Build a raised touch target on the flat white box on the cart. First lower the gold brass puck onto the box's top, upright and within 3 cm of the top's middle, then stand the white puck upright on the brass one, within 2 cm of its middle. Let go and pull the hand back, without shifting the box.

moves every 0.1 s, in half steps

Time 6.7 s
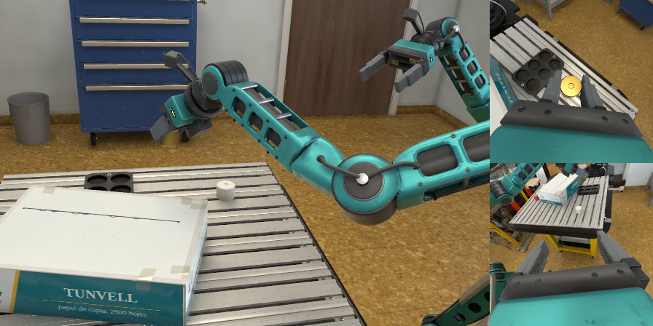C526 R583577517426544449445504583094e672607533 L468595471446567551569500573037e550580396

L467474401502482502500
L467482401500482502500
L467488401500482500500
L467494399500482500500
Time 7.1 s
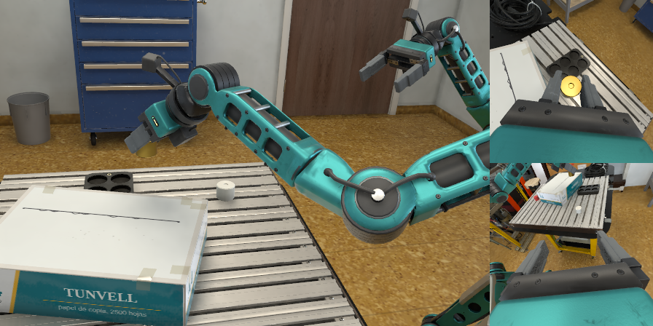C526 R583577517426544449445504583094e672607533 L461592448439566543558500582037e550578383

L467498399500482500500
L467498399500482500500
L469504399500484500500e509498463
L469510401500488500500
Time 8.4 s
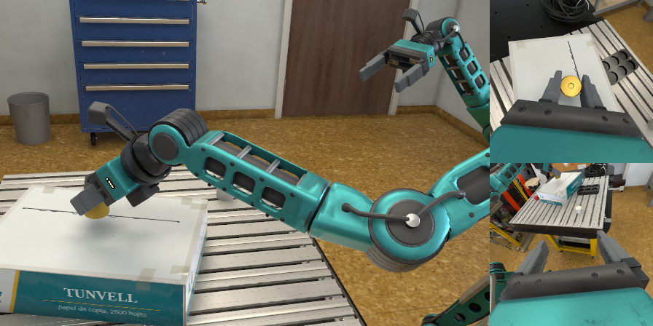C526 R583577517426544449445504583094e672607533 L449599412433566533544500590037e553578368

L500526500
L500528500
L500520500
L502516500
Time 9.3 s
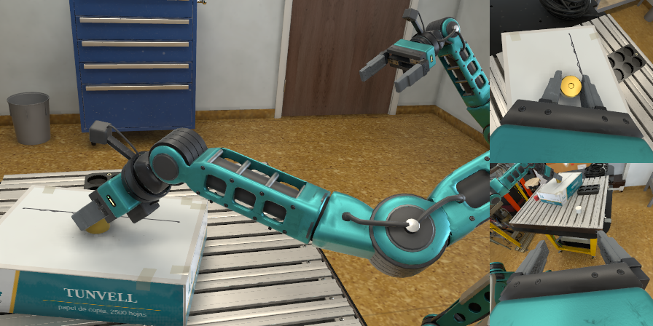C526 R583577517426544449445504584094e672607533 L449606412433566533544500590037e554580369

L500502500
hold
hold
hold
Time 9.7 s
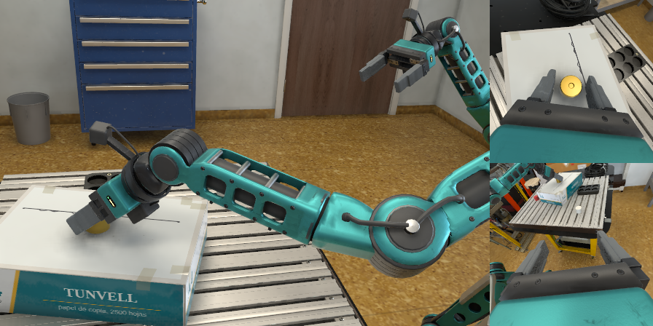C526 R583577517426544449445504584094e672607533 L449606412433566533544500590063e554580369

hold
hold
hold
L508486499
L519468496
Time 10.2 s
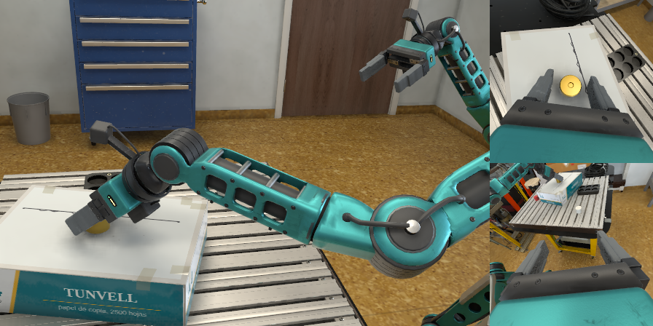C526 R583577517426544449445504584094e672607533 L450605412433566533544500590066e555580368

L533450494
L548440501500502500500
L566442521500506500500
L579452541500510500500
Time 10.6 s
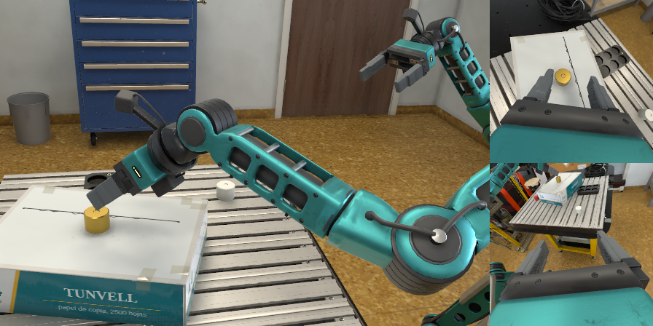C526 R583576517426544449445504583094e672607533 L460593413433566534546500589066e558578359

L582474562500516500500e517508480
L578496575500522500500
L573514585500524498500
L569522588500526498500
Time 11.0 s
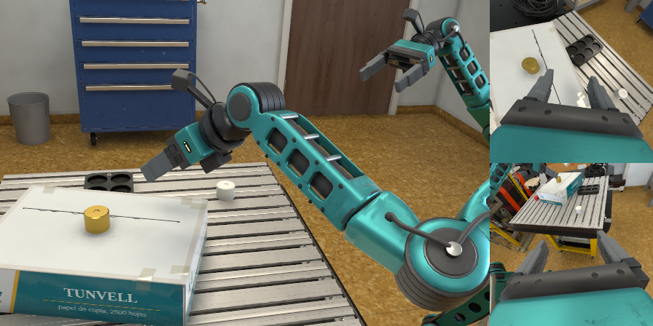C526 R583577517426544449445504583094e672607533 L478591429439566544558500581066e561580356

L565528588502526500500
L563536587502524500500
L559540587502524500500
L555542588500524502500
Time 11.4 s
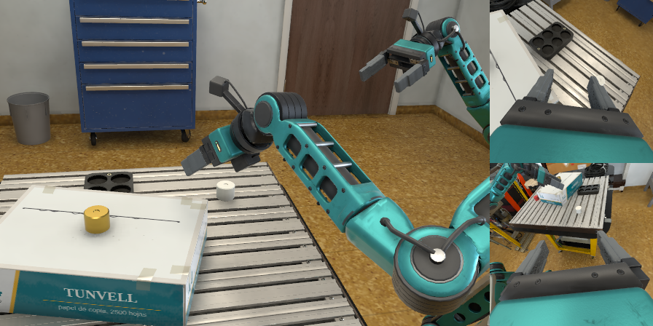C526 R583577517426544449445504584094e672607533 L492598448448565555572500569066e562586361

L551548586500522500500
L543552583502518500500
L528558573502512500500
L516560561500506500500
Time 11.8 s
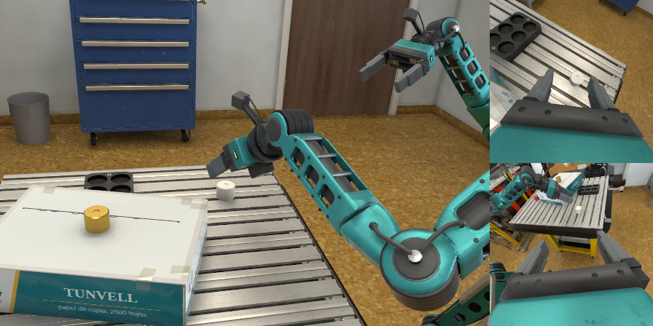C526 R583577517426544449445504584094e672607533 L501610466455565562581500559066e563593371

L504548541
L497532522
L495514507
L498504502
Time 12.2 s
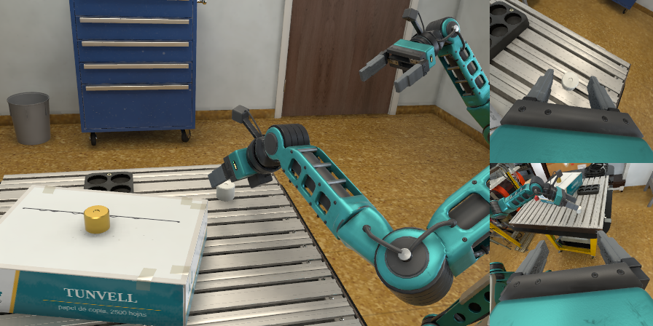C526 R583577517426544449445504584094e672607533 L501618472456565562581500558066e564596377

hold
hold
L497512506
L492524511
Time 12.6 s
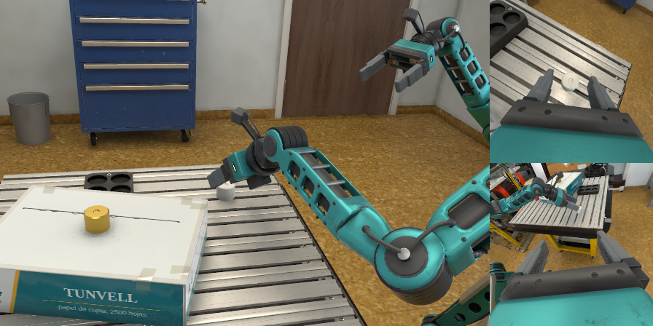C526 R583576517426544449445504584094e672607533 L501620473456565562581500558066e564597377

L490532515
L490532517500500500460
L492526513500500500460
L493516507500500500460
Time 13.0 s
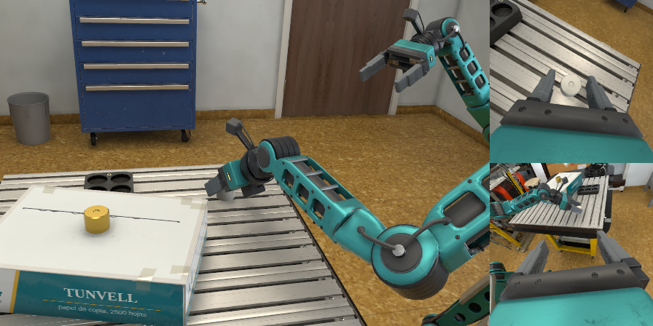C526 R583577517426544449445504584094e672607533 L499626476456565562582500558056e564598381

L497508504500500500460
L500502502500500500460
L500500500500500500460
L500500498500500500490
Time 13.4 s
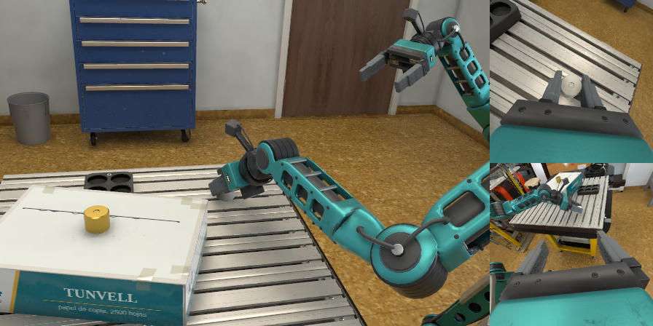C526 R583577517426544449445504584094e672607533 L499626477456565562582500558037e564598382

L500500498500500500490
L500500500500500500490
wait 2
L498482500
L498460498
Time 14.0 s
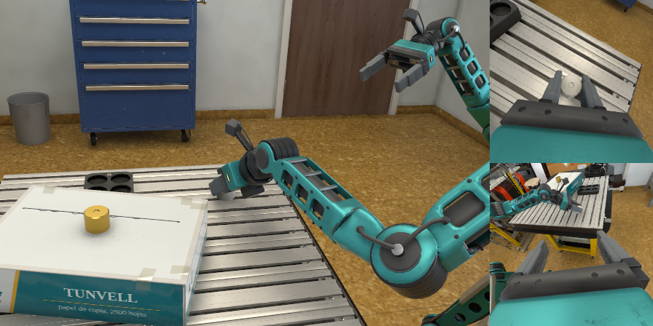C526 R583577517426544449445504584094e672607533 L499625477456565562582500558037e564598382

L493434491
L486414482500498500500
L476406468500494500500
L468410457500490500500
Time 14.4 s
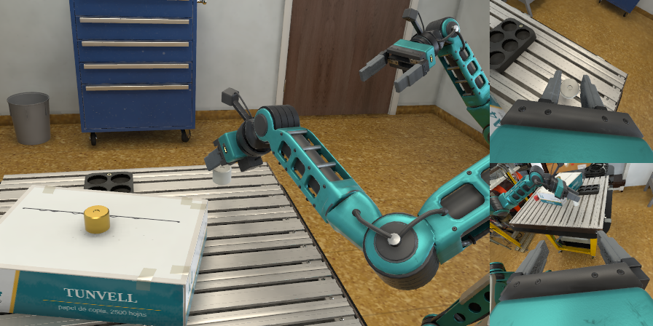C526 R583577517426544449445504583094e672607533 L495608472454565561580500560038e559592379

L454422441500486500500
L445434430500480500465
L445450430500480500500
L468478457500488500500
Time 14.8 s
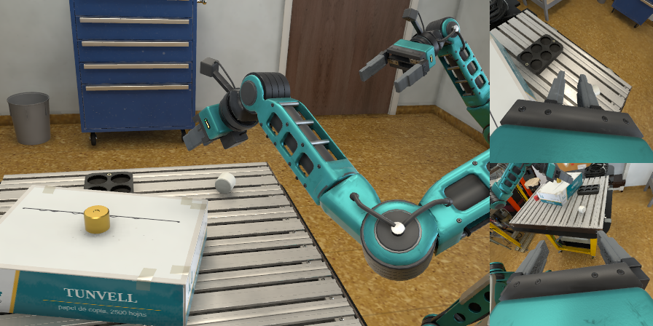C526 R583576517426544449445504584094e672607533 L484593458447565555572500570024e555585374

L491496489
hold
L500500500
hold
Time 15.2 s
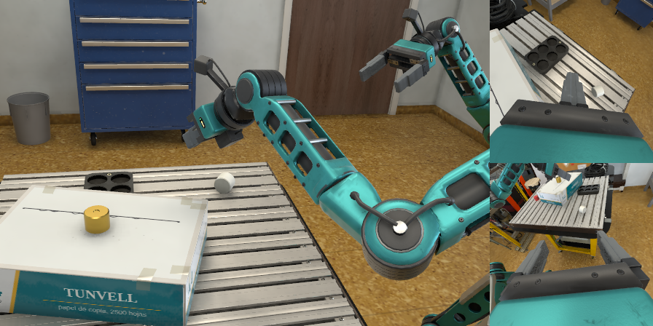C526 R583577517426544449445504583094e672607533 L483592457446565554570500571000e555584374

hold
L508510513496504499540
L515518526490508499540
L518522529484514498540
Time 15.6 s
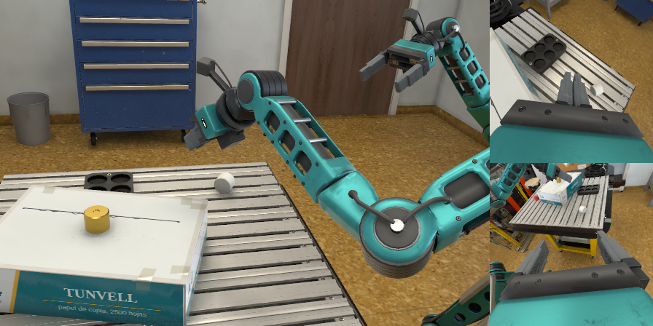C526 R583576517426544449445504584094e672607533 L485594459448567553573502569010e555584376

L519522527478520497540
L517520523474522496535
L515516520472524496500
L514516518472524496500
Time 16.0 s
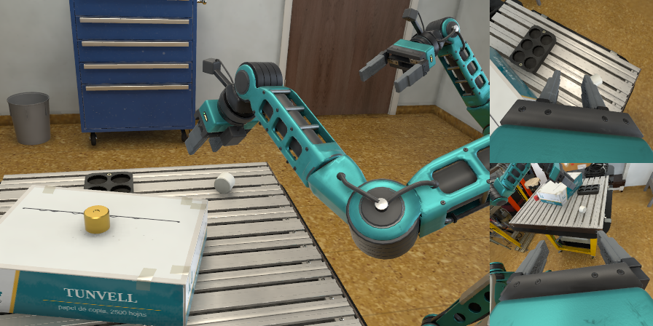C526 R583577517426544449445504584094e672607533 L488599464458577547583512554046e552581382

L514516516474524496500
L514516516474524496500
L514514516474522496500
L514514516474522496500
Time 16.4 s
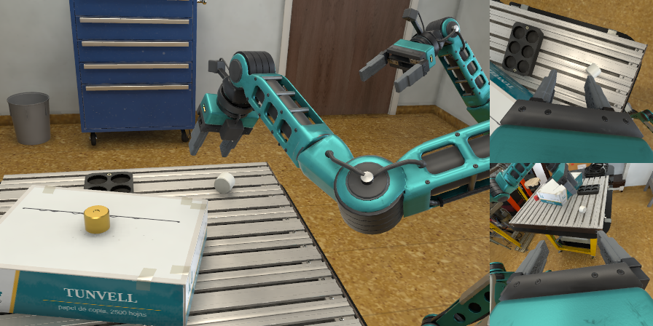C526 R583577517426544449445504584094e672607533 L492602468468587537592519535054e549577390

L512514514474524498500
L512514514472524498500
L512514514472522496500
L512514516474522496500
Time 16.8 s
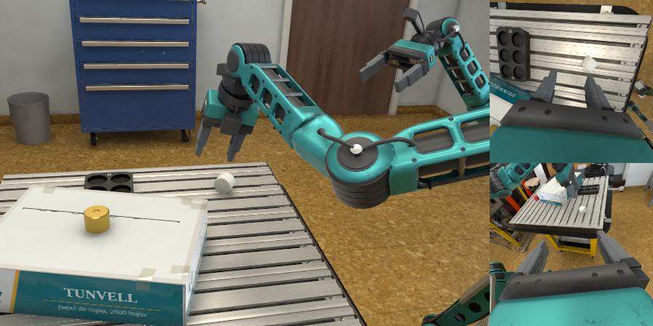C526 R583577517426544449445504584094e672607533 L494605471475594523597522514054e547572399

L512514516474522496500
L512514516474522496500
L512512514474524496500
L512512514474524496500
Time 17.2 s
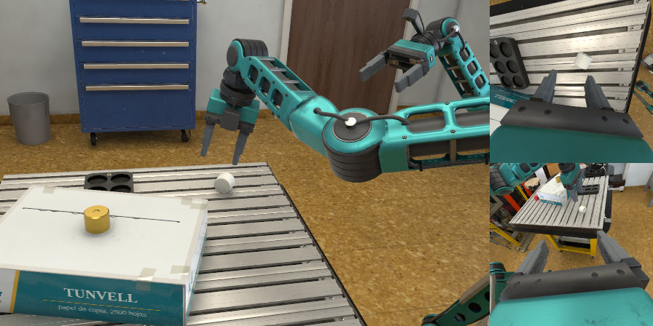C526 R583577517426544449445504584094e672607533 L497609475480598508598520492054e547568409

L514514516474522498500
L515518522474522498500
L518520529476520497500
L516518528484512498500
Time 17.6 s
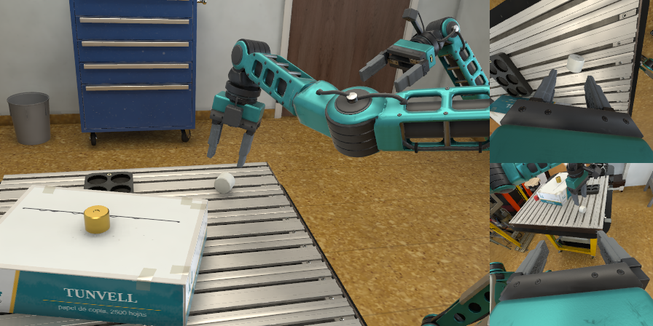C526 R583577517426544449445504584094e672607533 L501612479482598492595514472054e550564422

L513514524
L507510511500502500500
hold
L500500500
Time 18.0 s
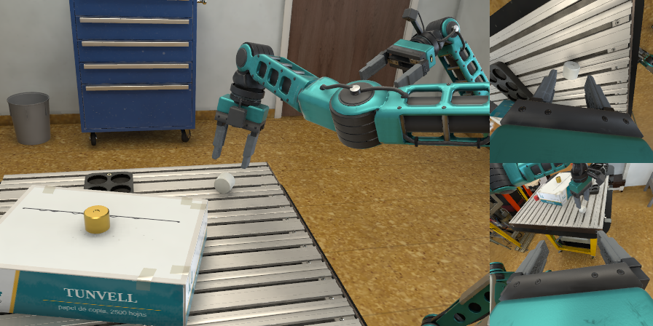C526 R583576517426544449445504584094e672607533 L502614482482598489594514469054e552564426

hold
L500502500
L496520499
L492538497
L493550495
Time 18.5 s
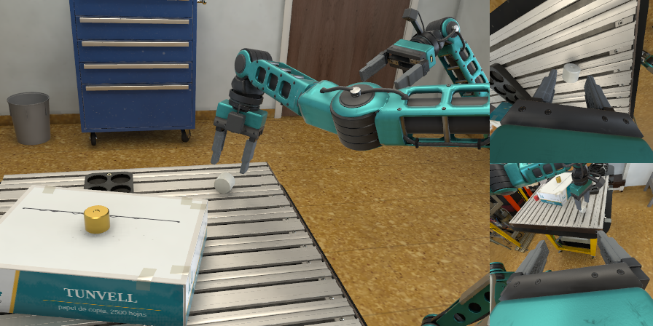C526 R583577517426544449445504584094e672607533 L502619482483598489594514469054e553565427

L491550495500500500460
L492540497500500500460
L496526497500500502460
L498510498500500502460
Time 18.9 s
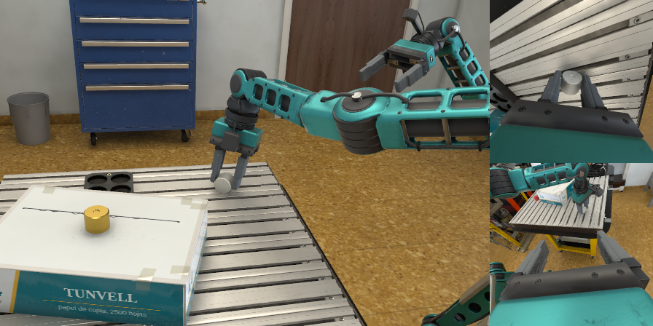C526 R583577517426544449445504584094e672607533 L500627481482598489594514469038e554567429

L498504498500500500490
L498504498500500500490
L500504498500500500490
hold
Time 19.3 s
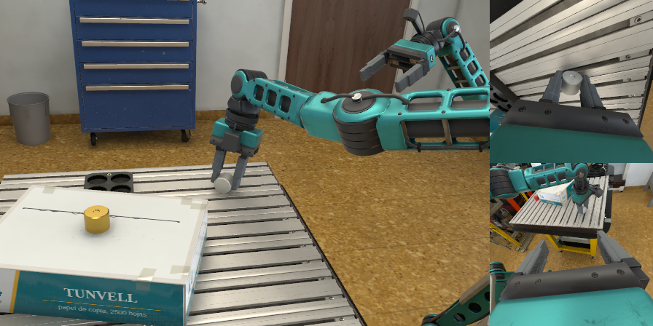C526 R583576517426544449445504584094e672607533 L500627481482598490594514469037e554568428

hold
hold
L500486500
L500466500
L498440500
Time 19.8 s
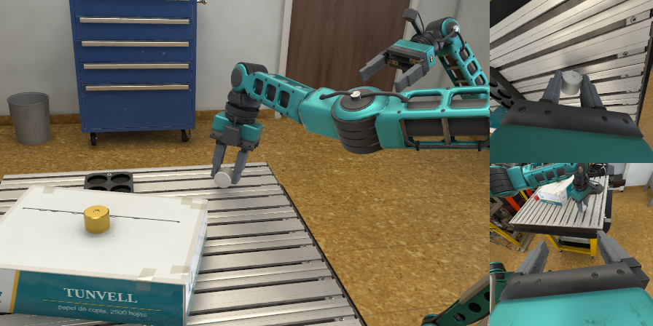C526 R583577517426544449445504583094e672607533 L500622481482598489594514469037e553566428

L498428498
L495438491504498501500
L488456482508496501500e486500468
L477464464516492500500e481510445
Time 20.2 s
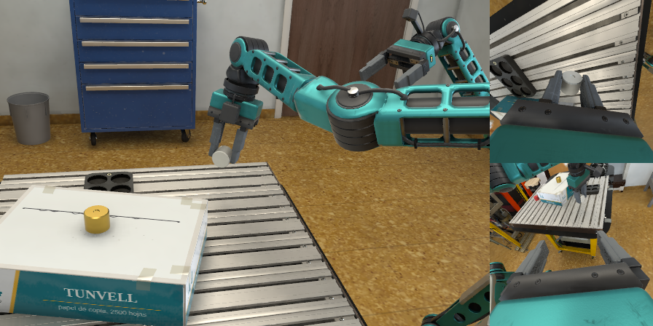C526 R583576517426544449445504583094e672607533 L498610479481598494595516472037e550563423

L466468451524488503500
L465474449528486504500
L470480455532486504500
L473484462534486505500
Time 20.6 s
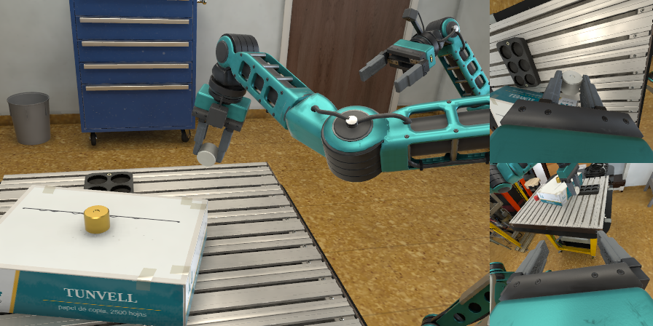C526 R583577517426544449445504583094e672607533 L491604468478597514596524487037e546567405

L473484464534486505500
L473484464532484504500
L473484464531484506500
L472484466533486507500
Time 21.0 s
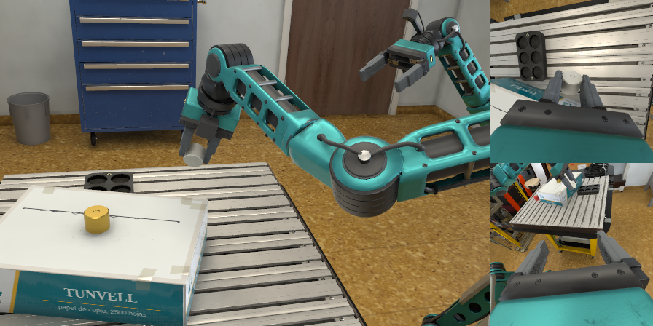C526 R583577517426544449445504583094e672607533 L484601460471589535596529505037e546571389

L473484464534486505500
L473484464534486505500
L471484464534484505500
L471484462534484505500
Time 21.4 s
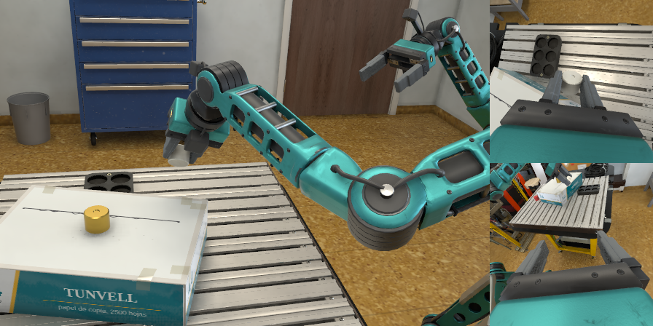C526 R583576517426544449445504583094e672607533 L478597452463577553593528524037e550575376

L473484462533486507500
L473484462533486507500
L471484462534484505500
L471482462532484504500
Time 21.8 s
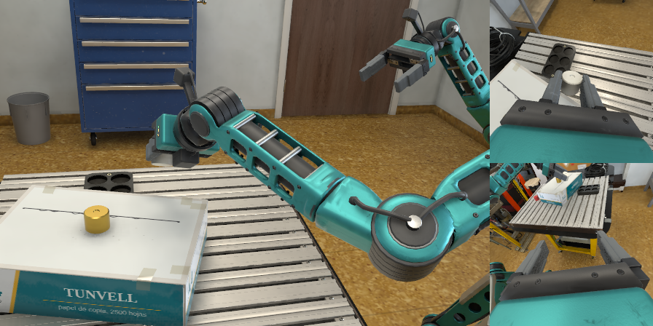C526 R583577517426544449445504583094e672607533 L472593443454559566588523541037e555579367

L471484460531486506500
L471484458533486507500
L471484460534484505500e524526485
L469486457534484505500
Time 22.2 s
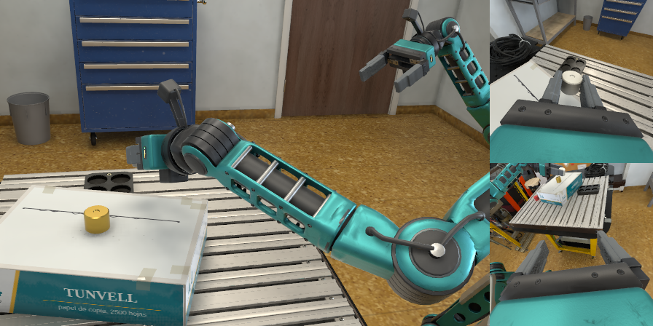C526 R583577517426544449445504583094e672607533 L465590434444540573582514556037e559583361

L468488455533486507500
L463486444531486506500
L458488436530484504500
L457498430524488503500
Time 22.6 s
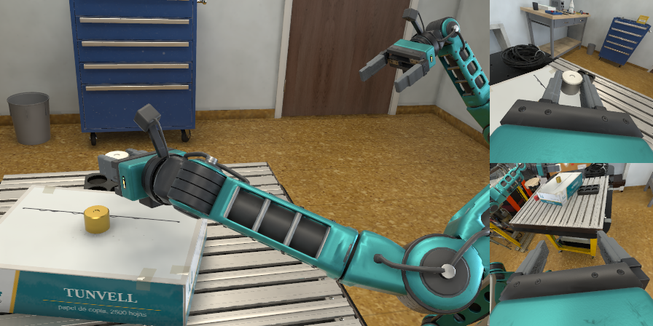C526 R583576517426544449445504584094e672607533 L456587421435520573575502566037e563588362

L459510430516492502500
L472520454
L487524478
L495514493
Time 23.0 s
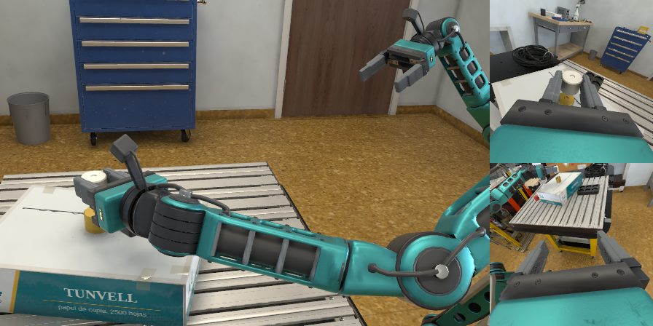C526 R583577517426544449445504584094e672607533 L451591412433516572573500568037e561588365

hold
hold
L502516498
L505530497
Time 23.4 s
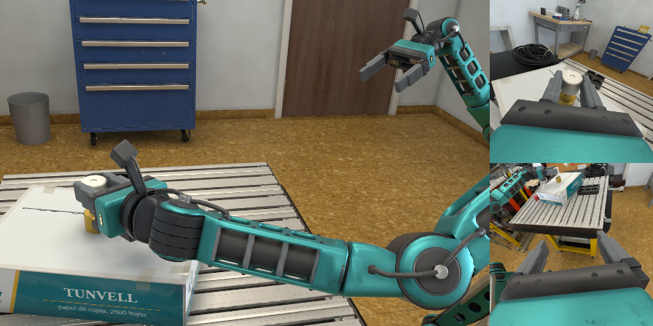C526 R583577517426544449445504584094e672607533 L451594412433516572573500568037e561589365

L502530498
L500522500
L500518500
L500514500
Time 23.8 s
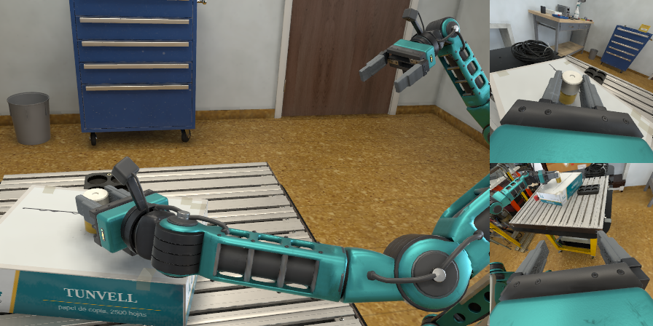C526 R583576517426544449445504584094e672607533 L452598412433515572573500568037e562590367

hold
hold
L500504500500500500519
L500502500500500500525
hold
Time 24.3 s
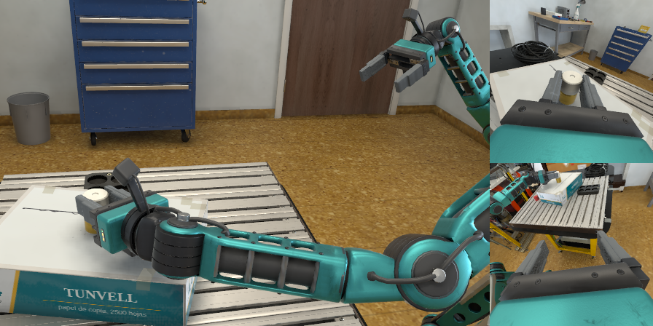C526 R583577517426544449445504584094e672607533 L452598412432515572573500568037e562591367

hold
hold
hold
hold
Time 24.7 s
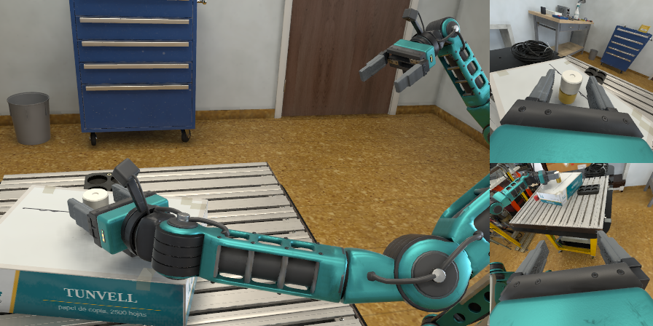C526 R583577517426544449445504584094e672607533 L452599412433515572573500568062e562591367

L502498500
L507488495
L510476487
L517462478
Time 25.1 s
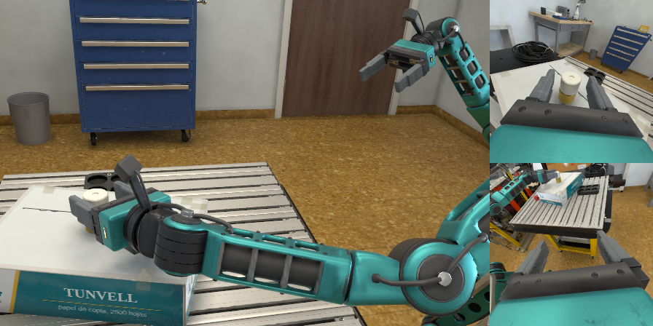C526 R583577517426544449445504583094e672607533 L453596410432515572573500568062e563590365

L528450472500500500532
L538442461e530490444
L545438452e535486438
L552438447e541480435
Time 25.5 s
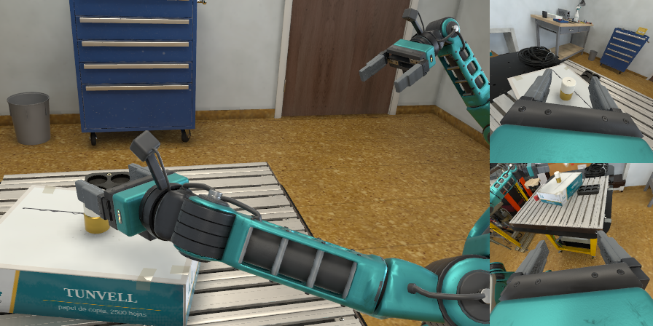C526 R583577517426544449445504583094e672607533 L461584402432516572573500569076e570588352

L554442445e543480439
L549452450
L542462457
L531472468500502500500
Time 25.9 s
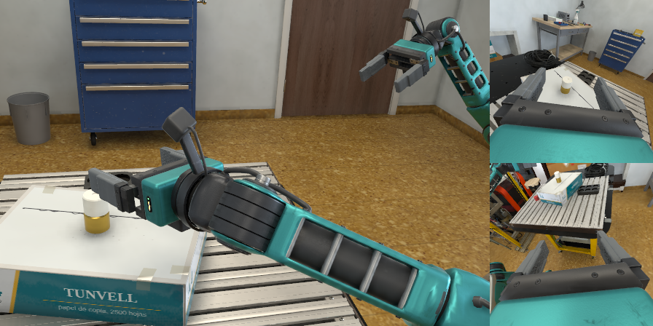C526 R583577517426544449445504583094e672607533 L472573391432516572573500569094e579584340

L519484478
L508494489
L503498496
hold
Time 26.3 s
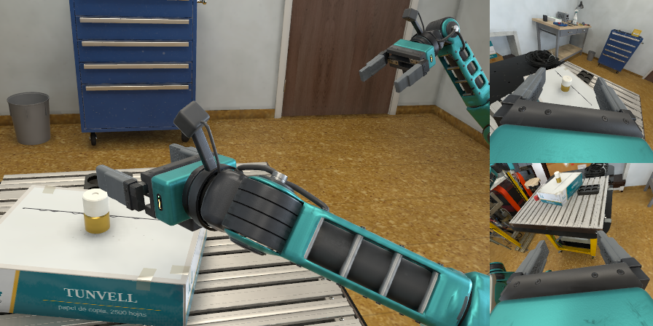C526 R583577517426544449445504583094e672607533 L474570388433516572573500568094e581584338

hold
hold
hold
hold
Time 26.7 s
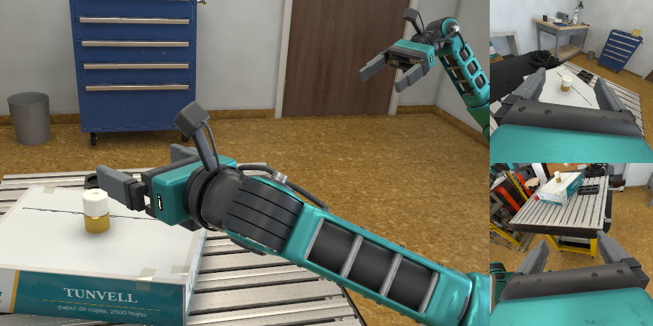C526 R583577517426544449445504584094e672607533 L474570388433516572573500568094e581584338

hold
hold
hold
hold
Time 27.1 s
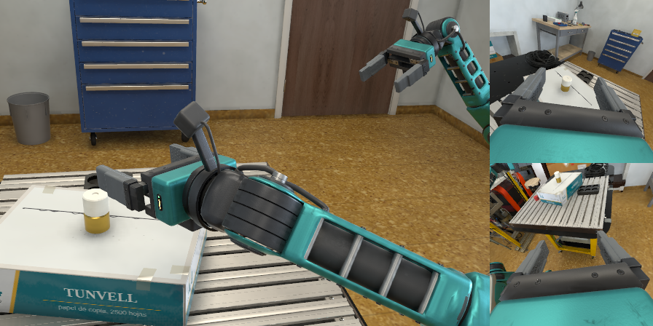C526 R583577517426544449445504584094e672607533 L474570388433516572573500568094e581584339

done
